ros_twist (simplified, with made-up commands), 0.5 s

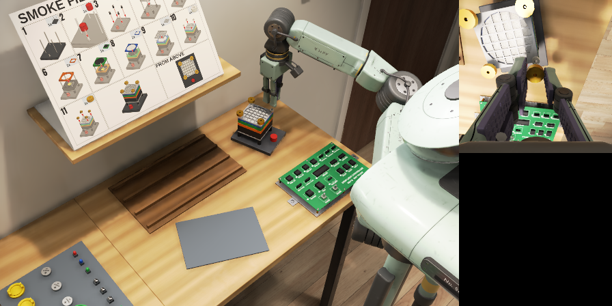R 743 -139 155, -1 0 -100, 18 -98 -1, 20. Base. Camera -129 732 1164, 54 -44 -71, -62 -78 1

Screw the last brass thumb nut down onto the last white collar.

twist: {linear: {x: 0.001, y: -0.002, z: -0.010}, angular: {x: 0.00, y: 0.00, z: 0.01}}
gripper: {position: 0.014}
cmd_vel: {linear: {x: 0.000, y: 0.000}, angular: {z: 0.000}}
